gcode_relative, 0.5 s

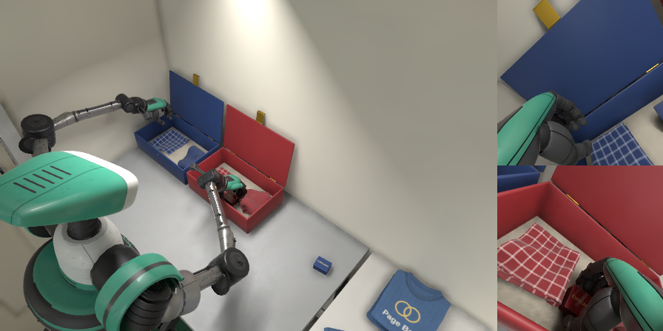R 580 60 31, 0 0 -100, 100 1 0, 51, tips 15 14 124, 21 79 126, 4 79 125, -12 79 121, -28 81 110. L 630 488 145, 25 0 -97, -97 2 -25, 23, tips 15 -28 124, 21 -65 125, 4 -66 126, -13 -66 121, -27 -68 110. Base. Camera -59 -652 1205, 50 47 -73, 68 -73 -1

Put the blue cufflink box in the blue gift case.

T1 G91 G1 X-0.2 Y2.6 Z23.2 A0.0 B0.0 C0.0 S50.6
T2 G91 G1 X0.0 Y0.0 Z0.0 A0.0 B0.0 C0.0 S23.1
